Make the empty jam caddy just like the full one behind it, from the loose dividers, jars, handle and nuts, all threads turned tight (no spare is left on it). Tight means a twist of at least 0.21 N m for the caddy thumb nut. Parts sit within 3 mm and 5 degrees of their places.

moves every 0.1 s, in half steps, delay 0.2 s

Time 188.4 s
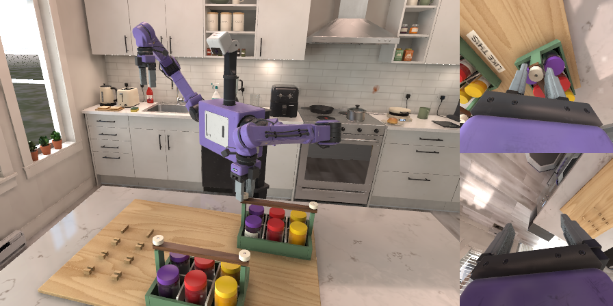C521 R406542571500600500561500421094e417524645 L514619456500600500561500579037e590569492

L500500500500370500500e501512497
L500500500500372500500
L501500502500372500500
L500500500500370500500e502508499
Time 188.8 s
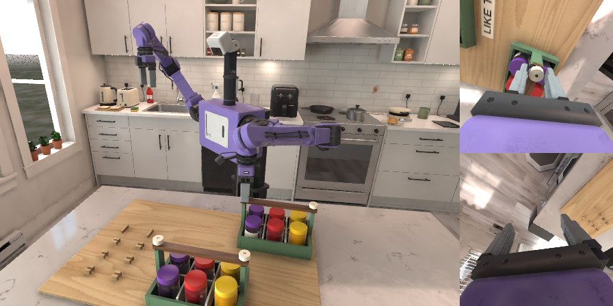C521 R406542571500600500561500421094e417524645 L514619456500600500485500599037e590572491

L500500500500370500500
L500500500500370500500
L498500501500370500500
L498500501500370500500e498508497
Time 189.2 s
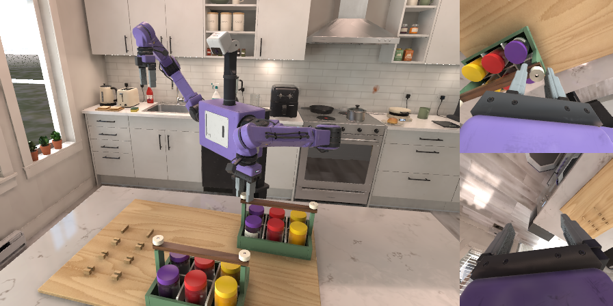C521 R406542571500600500561500421094e417524645 L514619456500600500419500558037e590574491

L500500500500372500500
L500500500502372499500
L500498500502370499500
L500498500500370500500
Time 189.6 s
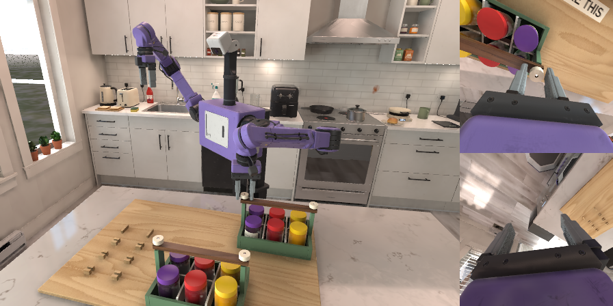C521 R406542571500600500561500421094e417524645 L514619457500600500402500482037e590576490

L500500500499370498500e501512497
L501500502500372500500
L500500500500370500500
L500500500500370500500e499508498
